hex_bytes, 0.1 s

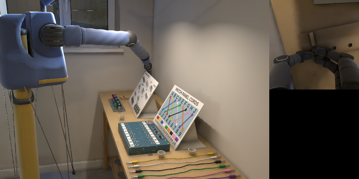R 130 688 2309, 0 100 0, -100 0 -7, 2, tips 0 -13 158, 15 12 160, -15 10 160. Base. Camera 1566, 1 27 96, 100 -2 0

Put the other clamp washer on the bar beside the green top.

800800800800800800FF4800800800800800800800800800800800800
